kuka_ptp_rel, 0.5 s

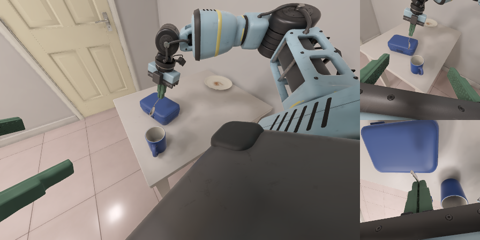R joints -28 124 62 103 -76 71 119, 547 -304 174, 18 14 -97, -96 -20 -20, 1. L joints 91 25 -26 138 -102 82 11, 391 21 338, 27 -87 -42, -96 -24 -12, 110. Torso joints 329. Camera 194 -57 479, 47 -49 -74, -72 -70 0

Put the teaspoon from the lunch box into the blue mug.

R: PTP_REL {A1 7.97, A2 7.94, A3 -1.74, A4 17.24, A5 -14.42, A6 7.57, A7 19.51}
R: GRIP(0.0)
